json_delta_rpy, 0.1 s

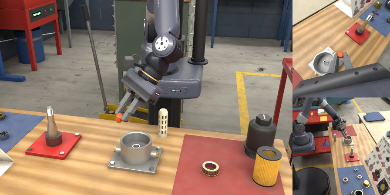R 507 -30 119, 34 -51 -79, -56 -78 27, 18. Base. Camera 1257 191 540, -89 -18 -43, -20 98 0

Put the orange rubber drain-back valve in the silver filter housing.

{"arm": {"position": {"x": 5.3, "y": 7.5, "z": 0.1}, "rotation": {"roll": 2.2, "pitch": -2.2, "yaw": -2.6}, "grip": 0.00}}
